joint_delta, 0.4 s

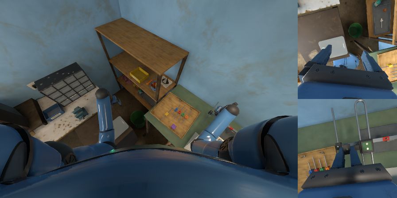R joints 50 8 94 1 -79 -3, 402 -587 191, 27 -28 -92, -73 -69 0, 21. L joints 8 4 113 0 -106 -169, 477 273 247, 17 2 -98, 32 -95 4, 94. Torso joints 835. Base. Camera 98 -2 965, 51 -1 -86, -3 -100 0

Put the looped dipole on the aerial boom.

R545524455513523458479 B500500500
